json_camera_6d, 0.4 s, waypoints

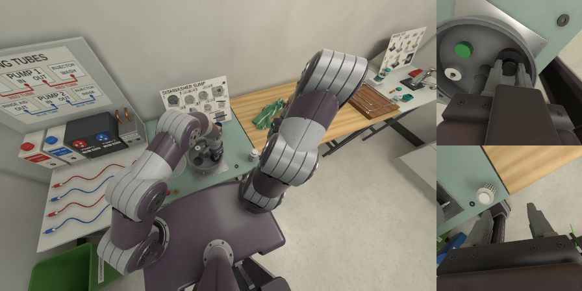R 289 -39 722, 0 51 86, 100 -2 1, 63. L -21 54 820, 0 50 87, 64 67 -39, 27. Base. Camera 1691, 0 -50 -86
{"right": {"position": [0.289, -0.039, 0.722], "rotation": [-0.026, -0.860, 0.510, 1.000, -0.023, 0.011], "gripper": 0.063}, "left": {"position": [-0.021, 0.054, 0.820], "rotation": [0.771, -0.552, 0.319, 0.637, 0.667, -0.386], "gripper": 0.027}, "base": [0.000, 0.000, 0.000]}

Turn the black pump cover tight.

{"right": {"position": [0.288, -0.039, 0.721], "rotation": [-0.037, -0.859, 0.511, 0.999, -0.032, 0.019], "gripper": 0.063}, "left": {"position": [-0.021, 0.054, 0.820], "rotation": [0.960, -0.242, 0.138, 0.278, 0.831, -0.482], "gripper": 0.000}, "base": [0.000, 0.000, 0.000]}
